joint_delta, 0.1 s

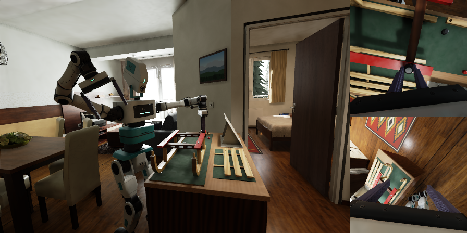R joints -6 116 34 78 -49 102 -129, 408 -435 445, 26 32 -91, -60 -69 -42, 128. L joints 99 52 -90 90 -85 98 79, 499 307 200, 0 0 -100, -66 75 0, 30. Torso joints 380. Base. Camera 1106 -858 504, -60 79 -14, 80 60 -5

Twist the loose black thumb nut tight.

R498505502493503503498500 L506496497495503505244471 T497 B500500500
